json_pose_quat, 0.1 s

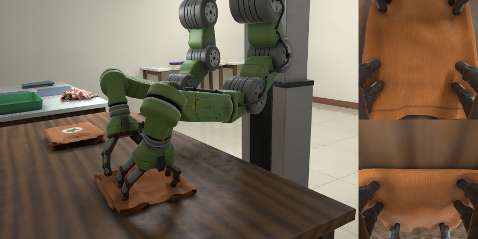R 439 111 808, -4 39 -92, -99 -11 0, 115, tips 18 -65 147, 18 65 147, -18 65 147, -18 -65 147. L 423 249 811, 6 -50 -86, -99 -12 0, 110, tips 18 63 146, 18 -63 146, -18 -63 147, -18 63 146. Base. Camera 592 994 1156, -32 -92 -24, -94 34 -5
{"right": {"position": [0.439, 0.111, 0.808], "rotation": [0.135, -0.731, 0.652, 0.148], "gripper": 0.115, "thumb": [0.018, -0.065, 0.147], "index": [0.018, 0.065, 0.147], "middle": [-0.018, 0.065, 0.147], "ring": [-0.018, -0.065, 0.147]}, "left": {"position": [0.423, 0.249, 0.811], "rotation": [0.173, 0.722, -0.641, 0.194], "gripper": 0.110, "thumb": [0.018, 0.063, 0.146], "index": [0.018, -0.063, 0.146], "middle": [-0.018, -0.063, 0.147], "ring": [-0.018, 0.063, 0.146]}, "base": [0.000, 0.000, 0.000]}

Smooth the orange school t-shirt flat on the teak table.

{"right": {"position": [0.439, 0.111, 0.805], "rotation": [0.134, -0.731, 0.652, 0.150], "gripper": 0.113, "index": [0.018, 0.065, 0.146], "middle": [-0.018, 0.066, 0.147], "ring": [-0.018, -0.066, 0.147]}, "left": {"position": [0.424, 0.249, 0.813], "middle": [-0.018, -0.062, 0.147]}}
